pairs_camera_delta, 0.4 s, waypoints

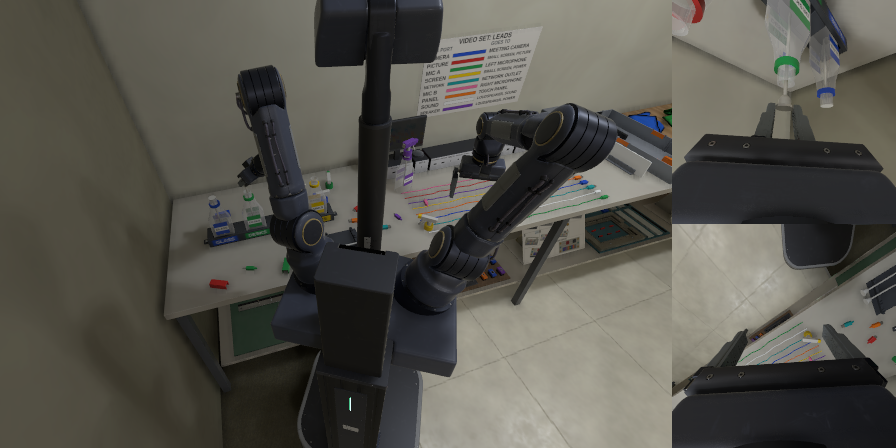R 405 -84 1019, 3 73 69, -97 -14 20, 110. L -324 -153 1227, -58 25 77, -55 58 -60, 24. Base. Camera 970, -3 -73 -69

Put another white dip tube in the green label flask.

R: position x=+0 y=+0 z=+0 rotation rx=+0.0 ry=+0.0 rz=+0.0 | L: position x=+0 y=+15 z=+13 rotation rx=+0.3 ry=+0.3 rz=-0.3 grip=-2 | base forward=+0 left=+0 turn_left=+0.0
